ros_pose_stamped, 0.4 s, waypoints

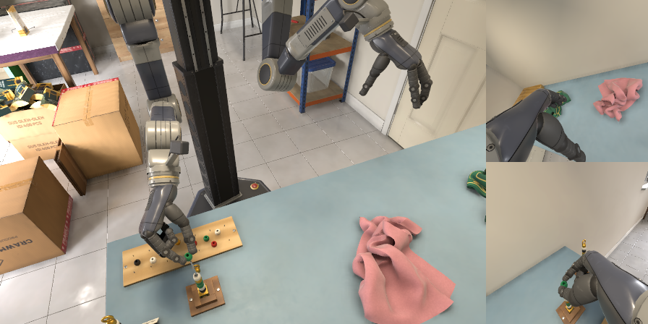R 554 -345 992, 65 21 -73, 31 -95 0, 3, tips 16 34 124, 16 59 126, 6 44 68, -10 41 61, -21 40 55. L 537 200 1121, 8 -4 -100, -94 -34 -6, 96, tips 15 12 123, 21 -106 124, 4 -106 125, -13 -107 122, -28 -104 102. Base. Camera 863 -360 1485, -64 33 -69, 52 85 -8
right_pose: {position: {x: 0.5538, y: -0.3449, z: 0.9923}, orientation: {x: -0.918, y: -0.148, z: -0.364, w: 0.058}}
right_gripper: {position: 0.0026}
right_thumb: {thumb_x: 0.0159, thumb_y: 0.0338, thumb_z: 0.1245}
right_index: {index_x: 0.0160, index_y: 0.0588, index_z: 0.1259}
right_middle: {middle_x: 0.0063, middle_y: 0.0441, middle_z: 0.0682}
right_ring: {ring_x: -0.0095, ring_y: 0.0412, ring_z: 0.0607}
right_little: {little_x: -0.0212, little_y: 0.0403, little_z: 0.0550}
left_pose: {position: {x: 0.5367, y: 0.2002, z: 1.1211}, orientation: {x: -0.817, y: 0.575, z: -0.045, w: 0.007}}
left_gripper: {position: 0.0960}
left_thumb: {thumb_x: 0.0150, thumb_y: 0.0120, thumb_z: 0.1231}
left_index: {index_x: 0.0211, index_y: -0.1056, index_z: 0.1242}
left_middle: {middle_x: 0.0040, middle_y: -0.1062, middle_z: 0.1253}
left_ring: {ring_x: -0.0126, ring_y: -0.1069, ring_z: 0.1215}
left_little: {little_x: -0.0282, little_y: -0.1044, little_z: 0.1022}
base: {forward: 0.0000, left: 0.0000, turn_left: 0.000}

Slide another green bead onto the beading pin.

right_pose: {position: {x: 0.5584, y: -0.3441, z: 0.9867}, orientation: {x: -0.918, y: -0.147, z: -0.365, w: 0.057}}
right_gripper: {position: 0.0000}
right_thumb: {thumb_x: 0.0168, thumb_y: 0.0388, thumb_z: 0.1233}
right_index: {index_x: 0.0165, index_y: 0.0536, index_z: 0.1244}
right_middle: {middle_x: 0.0063, middle_y: 0.0439, middle_z: 0.0687}
right_ring: {ring_x: -0.0096, ring_y: 0.0414, ring_z: 0.0606}
right_little: {little_x: -0.0209, little_y: 0.0403, little_z: 0.0549}
left_pose: {position: {x: 0.5362, y: 0.2002, z: 1.1213}, orientation: {x: -0.817, y: 0.575, z: -0.046, w: 0.008}}
